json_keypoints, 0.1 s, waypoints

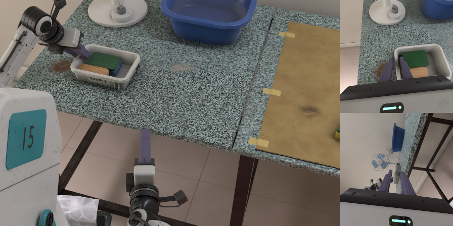R 424 315 45, 44 90 0, -1 0 -100, 31. L 395 723 49, 48 34 -81, 70 -71 11, 26. Camera 79 -492 1004, 33 63 -70, 89 -46 0
{"right": {"points": [371.7, 206.5, 44.5, 424.1, 314.5, 69.8, 423.9, 314.6, 19.3]}, "left": {"points": [338.2, 682.0, 146.3, 411.3, 706.3, 51.5, 379.3, 738.9, 46.3]}}

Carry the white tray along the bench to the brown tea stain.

{"right": {"points": [372.3, 206.0, 45.6, 425.0, 313.9, 70.5, 424.6, 314.0, 20.0]}, "left": {"points": [334.0, 679.8, 193.8, 407.1, 704.3, 98.9, 374.9, 736.7, 93.7]}}
